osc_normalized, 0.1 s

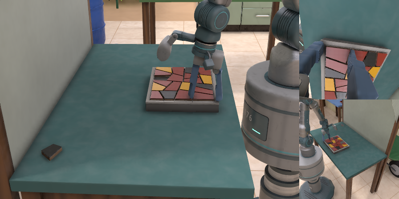R 374 -19 52, 15 -9 -98, 85 -49 17, 67. Base. Camera 870 1006 604, -29 -85 -45, -94 33 -2

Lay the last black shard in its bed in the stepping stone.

[0.002, 0.003, 0.031, 0.000, 0.000, 0.000, -0.48, 0.000, 0.000, 0.000]
